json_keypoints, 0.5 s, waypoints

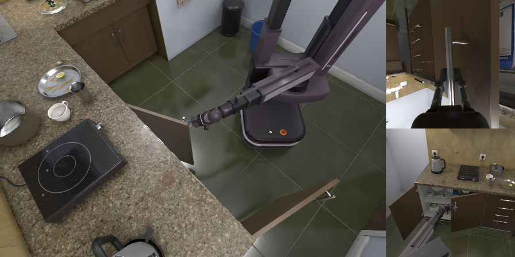R 366 -693 217, 7 -88 -46, 100 7 0, 11. Camera 873 -586 1171, -46 -5 -89, -3 100 -4
{"arm": {"points": [358.0, -587.4, 272.6, 350.7, -694.6, 217.0, 381.7, -692.3, 217.1]}}

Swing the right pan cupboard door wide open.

{"arm": {"points": [354.5, -586.2, 272.1, 338.5, -694.2, 216.9, 386.5, -690.7, 217.0]}}
